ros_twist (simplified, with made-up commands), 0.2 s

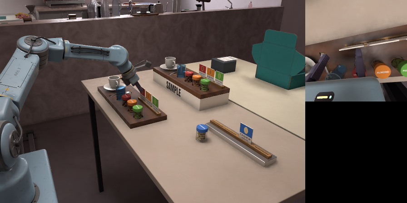R 622 390 93, 50 1 -86, 2 -100 0, 72. Base. Camera 178 -633 542, 40 81 -42, 89 -45 0

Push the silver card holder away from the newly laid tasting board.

twist: {linear: {x: -0.019, y: -0.016, z: 0.005}, angular: {x: 0.00, y: 0.00, z: 0.00}}
gripper: {position: 0.072}
cmd_vel: {linear: {x: 0.000, y: 0.000}, angular: {z: 0.00}}
